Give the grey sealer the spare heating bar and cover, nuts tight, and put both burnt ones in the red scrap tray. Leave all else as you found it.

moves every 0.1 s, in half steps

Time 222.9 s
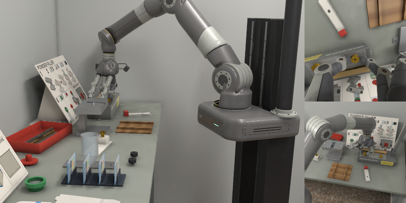C513 R449602708499600495474495404024t500475676i530622659m500522678r470623658e524493658

Rt500504499i500503497m500494498r500502498
R500502500500508500500t500511497i500497502m500484494r500495505
R500500500500558500500t500513495i500493506m500480492r500493506
R500500500500590500500i500492506r500492506
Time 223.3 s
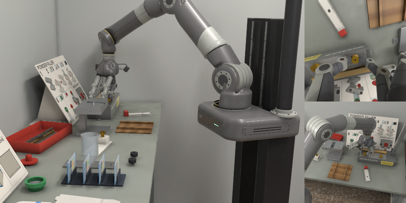C513 R450602708498600495458495410019t500478675i530620661m500520677r470618663e524493658

R502500499500602500500t500511496i500492506m500482493r500490508
R502498499500604500500t500510497i500492506m500484494r500494504
R499498498500602500500i500492505r500497502
R499500498500602500500t500509497i500492505m500485495
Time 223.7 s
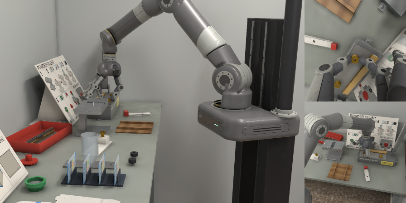C513 R450602708495600498406495467019t500477675i530609669m500519677r470609669e521492652

R501500497500604500500i500492505m500486495r500496502
R499498498500602500500t500508497i500493504m500488496
R499498498500564500500t500504499i500499501m500494498r500499500
R500496500500514500500t500499500i500504497m500501500r500503498
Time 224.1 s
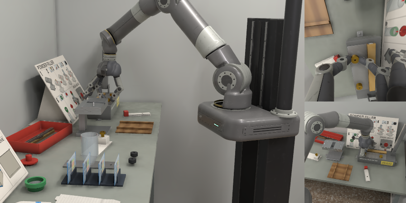C513 R450602708495600501403495524019t500477675i530603673m500520677r470605671e518491647

R500496500500462500500t500498500m500502500
R500498500501420502500t500497500m500503500
R500498500501400502500t500497500i500502499m500503500
R501500502500396500500m500503500r500501500
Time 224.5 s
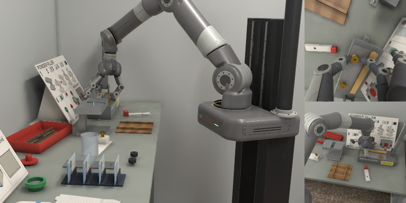C513 R450602708495600498407494465027t500473676i530608669m500523678r470608669e521491651

R501500502499396498500t500498500i500505497m500503500r500505497
R500500500500398500500i500510493r500510493
R500500500500398500500t500501500i500516488m500500501r500514488
R498502501500398500500t500508498i500510493m500488497r500509492
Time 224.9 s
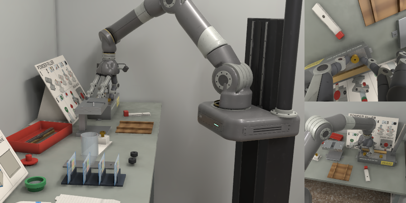C513 R450602708498600495460495408029t500472676i530621660m500525678r470619662e524493657

R498504501500418500500t500505500i500507494m500495500r500507494
R500502500500464500500t500510497i500499500m500486495r500504496
R502500499500518500500t500518493i500495504m500473488r500500499
R502502499500566500500t500520492i500492506m500469485r500493505
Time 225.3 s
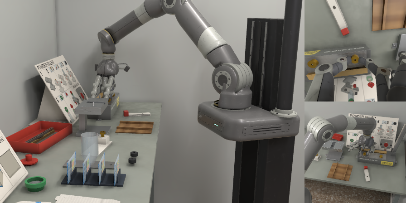C513 R449602708499600495471495404018t500478675i530620661m500519677r470620661e524494659

R502500499500594500500t500518493i500492506m500473488r500492506
R502500499500602500500t500516494i500492506m500476490r500492506
R502500499500604500500t500515495i500492505m500477491r500492505
R502500499500604500500t500514495i500492505m500479491r500492505
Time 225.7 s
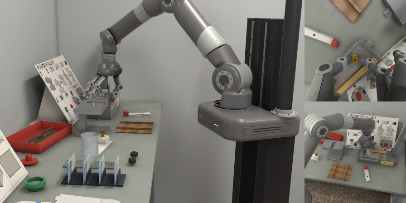C513 R450602708495600497412495453018t500478675i530610668m500519677r470610668e522492654

R501500497500602500500t500513495i500492505m500480492r500492505
R501500497500602500500t500512496i500492505m500481493r500492505
R499500498500596500500t500509497i500494503m500485495r500494503
R499498498500556500500t500504499i500501499m500494498r500501499
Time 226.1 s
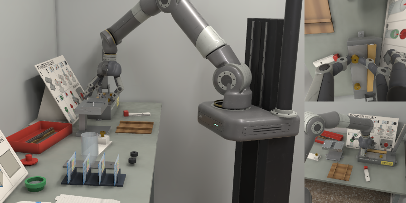C513 R450602708495600501402495518019t500477675i530602673m500519677r470602672e519491647

R499496498500510500500t500499500i500505497m500501500r500505497
R500496500500492500500t500498500m500502500
Rt500497500m500503500
Rm500503500
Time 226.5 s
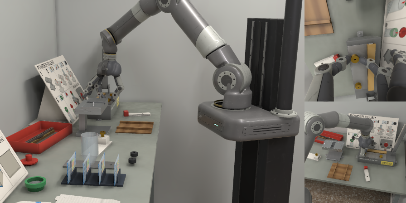C513 R450602708495600501402495522025t500474676i530606670m500522677r470607670e519491647

Rt500498500
R500500500500496500500i500506496m500502500r500506496
R500500500500460500500t500498500i500511493m500502500r500511493
R500500500500418500500t500498500i500514491m500502500r500512492
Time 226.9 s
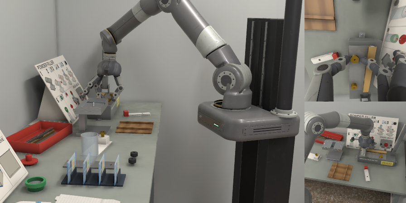C513 R449602708495600500400495500029t500473676i530614665m500525677r470615665e519491648

R501500502500400500500i500510493m500502500r500510493
R500500500500398500500i500507494r500507494
R500500500500398500500t500499500r500505496
R500500500500398500500t500501500i500503497r500503497
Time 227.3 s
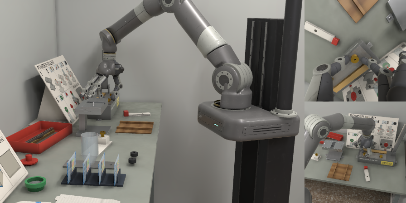C513 R450602708496600496430495429032t500471676i530623658m500526678r470624658e523492654

R501502502500396500500t500505500m500496500
R498502501500396500500
R500502500500426500500
R500502500500476500500t500501500m500500501
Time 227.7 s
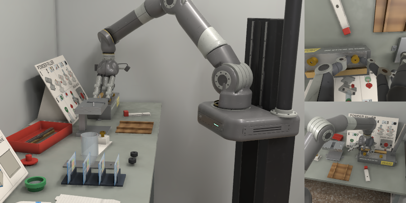C513 R450602708499600495486495401024t500476676i530624657m500523678r470620661e525494660

R499500498500528500500t500507498i500497503m500489497r500503498
R499500498500574500500t500516494i500494505m500476490r500499500
R500500500500598500500t500523490i500493506m500467484r500495504
R502500499500604500500t500519492i500492506m500474488r500492506
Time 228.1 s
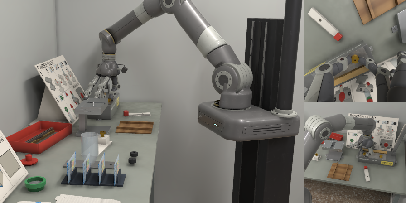C513 R450603708497600496442495418018t500478675i530620661m500519677r470619662e523493657

R502498499500602500500t500517494i500492506m500477490r500492506
R501498497500602500500t500515494i500492506m500478491r500492506
R501498497500604500500t500514495i500492505m500480492r500492505
R499498498500604500500i500492505r500492505
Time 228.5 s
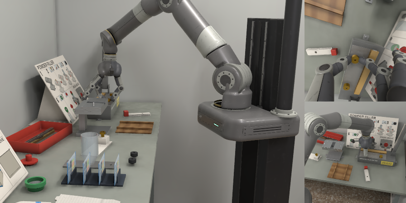C513 R450603708495600499400495495018t500478675i530609669m500519677r470607670e520491650

R499498498500590500500t500510497i500496503m500486495r500497502
R499496498t500503499i500502499m500496499r500503498
R499496498500494500500t500499500i500505497m500501500r500505497
R500496500500444500500t500498500m500502500
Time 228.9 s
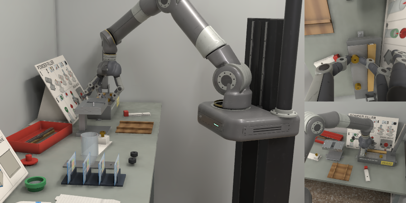C513 R450602708495600501402495520021t500476676i530609669m500520677r470608670e519491647

R500496500500410500500t500497499m500503499
R501498502500398500500
R501500502500396500500m500502500
R500502500500398500500t500499500i500503498r500503498
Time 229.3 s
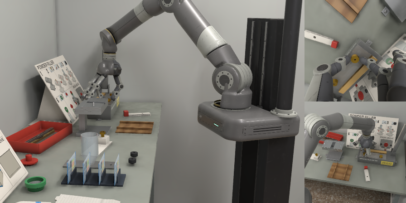C513 R450602708496600497414495449026t500474675i530611668m500523677r470610668e522491653

R500502500500398500500t500500501i500514489m500501501r500514488
R498502501500396500500t500502501m500498501r500514489
R498500501500398500500t500503501m500497501
R500502500500434500500t500500501i500503497m500499500
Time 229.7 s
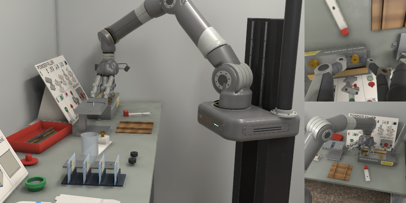C513 R450602708499600495483495402024t500475676i530624657m500522678r470625657e524494659

R500502500500486500500t500509497i500499501m500486495r500498502
R500500500500538500500t500518493i500494505m500474489r500494505
R500500500500580500500i500493506r500490508
R502498499500600500500i500492506
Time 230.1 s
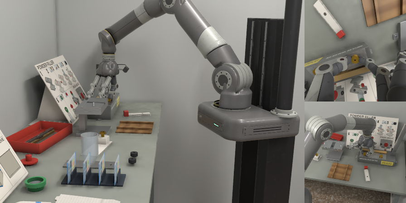C513 R450603708497600496448495415018t500478675i530619662m500519677r470617663e524493658

R502498499500604500500t500514495i500492506m500478491r500492506
R502498499500604500500t500513495i500492506m500480492r500492505
R502498499500604500500t500513496i500492505m500481493r500492505
R501498497500604500500t500512496i500492505r500492505
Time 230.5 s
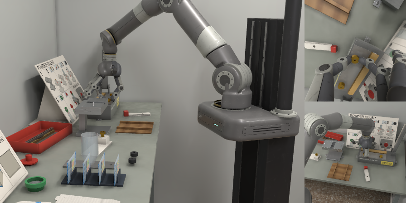C513 R450603708495600498405495469018t500478675i530610668m500519677r470609669e521491652

R499498498500602500500i500492505m500482493r500492505
R499498498500582500500t500507498i500497502m500489496r500496502
R499496498500536500500t500501499i500503498m500498499r500503498
R500496500500482500500t500499500i500505497m500501500r500506496
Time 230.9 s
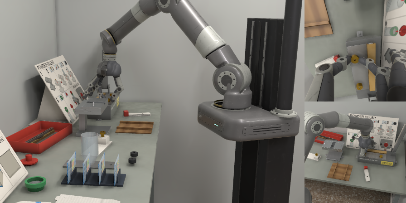C513 R450602708495600501403495525020t500477676i530605672m500520677r470603672e518491647

R500496500500434500500t500498500m500503500r500505497
R500498500500406500500t500497500m500503500
R501500502500398500500m500503500
R501500502500398500500t500498499
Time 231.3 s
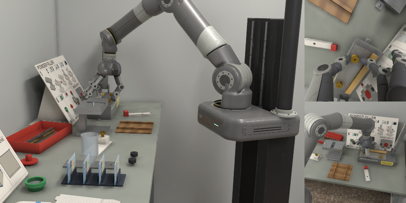C513 R450602708496600497411495454027t500473676i530609669m500523677r470608669e522491652

R500500500500396500500i500505496m500502500r500506496
R500500500500396500500t500504500i500516488m500497500r500517487
R500502500500398500500t500503500i500514489m500495499r500515489
R498502501500404500500t500500501i500510492m500499501r500510492
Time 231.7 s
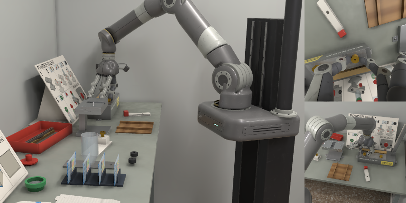C513 R450602708498600495462495408024t500475675i530622659m500522677r470621660e524493658

R500502500500444500500t500504499i500502498m500494498
R500502500500496500500t500515495i500499500m500478491r500497503
R499500498500548500500t500525489i500494505m500463481r500494505
R500498500500586500500t500523490i500492506m500466483r500492506
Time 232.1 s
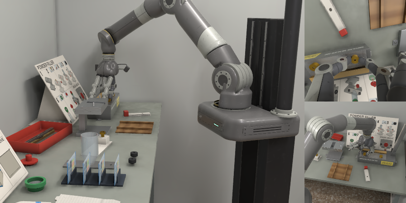C513 R449603708498600495461495408018t500478675i530620661m500519676r470619662e524494659

R502498499500602500500t500521491i500492506m500469485r500492506
R502498499500602500500t500519493i500492506m500472487r500492506
R502498499500602500500t500517493i500492505m500473488r500492505
R502498499500604500500t500516494i500492505m500474489r500492505
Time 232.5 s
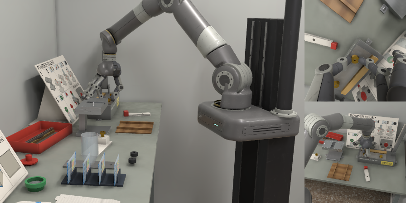C513 R450603708495600498407495463018t500478675i530609669m500519677r470608670e522492653

R501498497500604500500i500492505m500475489r500493504
R499498498500602500500t500515495i500492505m500476490r500493504
R499498498500574500500t500508498i500498501m500487496r500498501
R499496498500526500500t500501500i500504497m500500501r500503498
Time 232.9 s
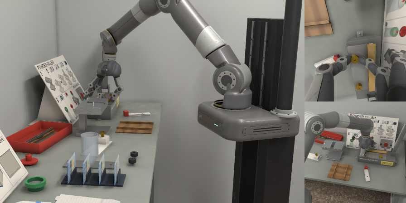C513 R450602708495600501403495525019t500477675i530603673m500519677r470602673e519491647

R502496499500496500500t500499500m500502500
Rt500498499m500502499
R499498498t500497499m500502499
hold
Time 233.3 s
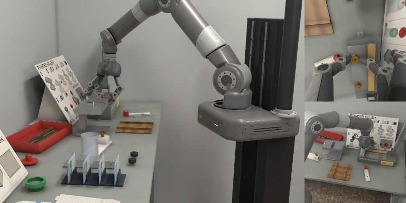C513 R450602708495600501403495522025t500474675i530607669m500522677r470606671e519491647

R500500500
R501500502500474500500t500499500i500507496m500503500r500508495
R501500502502432499500t500498501i500511493m500503501r500513491
R501500502500406500500i500512492m500503501r500514490
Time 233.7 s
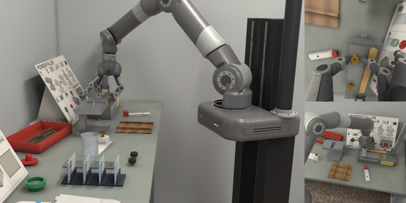C513 R450602708495600500401495487029t500473675i530616664m500525677r470615665e520491649

R500500500500398500500t500498501i500510492m500502501r500510492
R500500500500398500500r500506495
R500500500500398500500i500503497m500501500
R501500502500398500500t500504500m500495500r500503498
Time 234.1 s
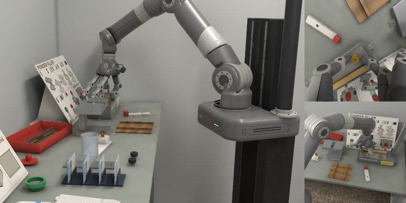C513 R450602708497600496432495427031t500472676i530620661m500526678r470623658e523492655

R501500502500396500500m500495500
R498502501500408500500t500505500m500495500
Rt500504499m500494498
R500502500500508500500t500511496i500501499m500482493r500497502
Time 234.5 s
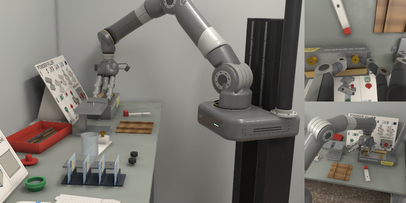C513 R450602708499600495484495401022t500476675i530620661m500521678r470624658e524494660

R499500498500558500500t500516494i500496503m500475489r500493506
R500500500500590500500t500514495i500493506m500477491r500491508
R500498500500602500500t500514495i500493505r500493506
R502498499500604500500t500513495i500495503m500480492r500494504
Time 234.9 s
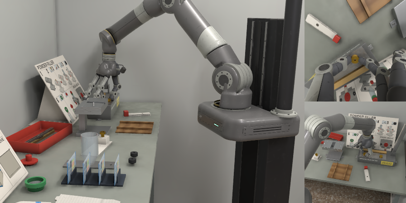C513 R450603708497600496433495426018t500477675i530613667m500519677r470614666e523492656

R502498499500602500500t500512496i500496503m500481493r500495503
R500498500500602500500t500511496i500493504m500483493r500497502
R500498500500604500500t500510497m500484494r500501499
R499500498501602502500t500509497i500498501m500486495r500504497
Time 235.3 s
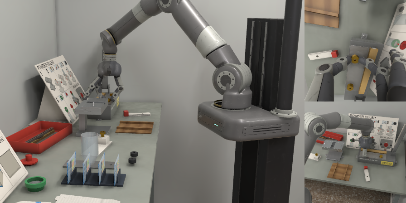C513 R450603708495600500400495506019t500477675i530604672m500519677r470604673e520491649

R499498498501564502500t500504499i500503498m500493498r500502499
R500496500500514500500t500500499i500504498m500501500r500501499
R500496500500462500500t500499500m500502500r500502499
R500496500500420500500t500498500m500503500
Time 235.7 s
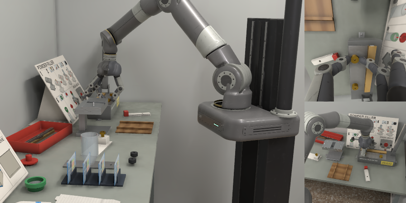C513 R450602708494600500400494503023t500475675i530609670m500522678r470602674e519490648

R501498502500402500500t500497500m500503500
R501500502500396500500i500501499m500503500r500503498
R500502500502396499500i500504497m500503500r500506496
R500500500502398499500i500510493m500503500r500508494
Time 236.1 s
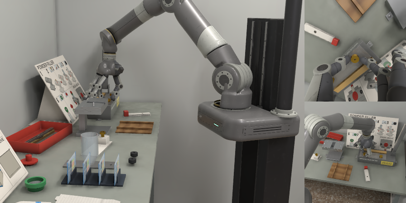C513 R450602708496600497421495438029t500473675i530609669m500525678r470605672e523491654

R500500500499398498500t500504500i500515488m500496500r500520485
R500502500499398498500
R500502500500416500500
R500502500500464500500t500505499i500501499m500492498r500506494
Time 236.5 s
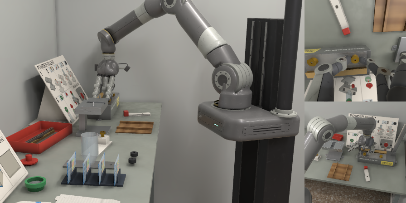C513 R450602708499600495486495401023t500476675i530624658m500522678r470621660e525494660

R500502500500518500500t500513495i500494505m500481492r500499500
R500502500500566500500t500518493i500493506m500472487r500495504
R500500500500594500500t500514494i500492506m500477490r500494505
R500498500500602500500t500514495i500492506m500478491r500495504
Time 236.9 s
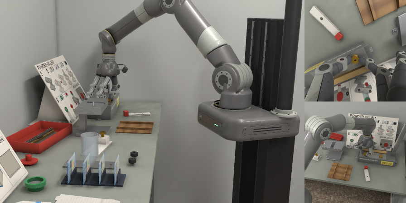C513 R450603708497600496438495422018t500478675i530616664m500519677r470613667e523493657

R500498500501604502500i500492506r500496503
R499498498501604502500i500492505r500496502
R500498500500602500500t500513496i500492505m500479492r500497502
R500500500500602500500i500492505r500498501
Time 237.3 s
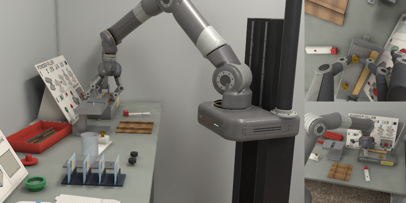C513 R450603708495600499401495490018t500478675i530606671m500519677r470609670e521491650

R500498500500596500500t500510497i500494503m500484494r500496502
R500498500500556500500t500504499i500500499m500494498r500499501
R500496500500504500500t500500499i500505497m500501500r500502499
R500496500500452500500t500498500m500502500
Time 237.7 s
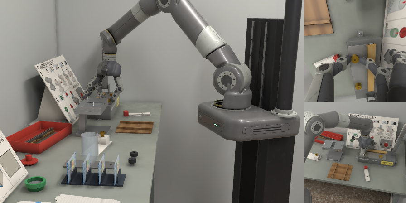C513 R450602708495600501401495516022t500476675i530606670m500521678r470609670e519491647

R500498500500414500500t500497499m500503499
R500500500500400500500m500503499r500503498
R501500502500398500500
R500500500500396500500t500499500i500502499m500502500r500505497
